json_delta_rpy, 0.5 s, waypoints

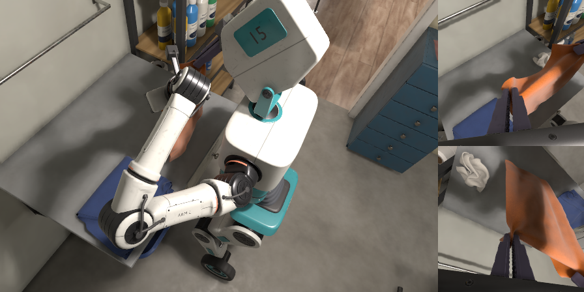R 337 -75 543, 54 30 -79, -48 87 0, 6. L 339 145 565, 54 -31 -79, -49 -87 1, 6. Base. Camera 3 602 1201, 16 -53 -83, -88 -45 12

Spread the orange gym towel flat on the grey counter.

{"right": {"position": {"x": 34.2, "y": -0.2, "z": -41.0}, "rotation": {"roll": 0.0, "pitch": -0.5, "yaw": -5.2}, "grip": 0.06}, "left": {"position": {"x": 34.5, "y": -0.7, "z": -40.4}, "rotation": {"roll": -0.1, "pitch": -0.3, "yaw": 1.2}, "grip": 0.06}}
